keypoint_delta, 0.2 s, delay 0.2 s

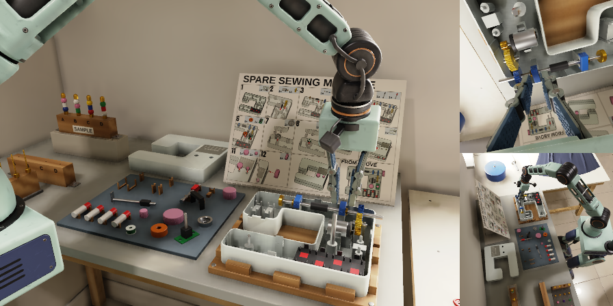R 216 352 661, 9 97 22, -93 0 37, 19. Base. Camera 449, -1 37 93, 100 2 0

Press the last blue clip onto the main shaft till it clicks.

R512497529465506456499506443
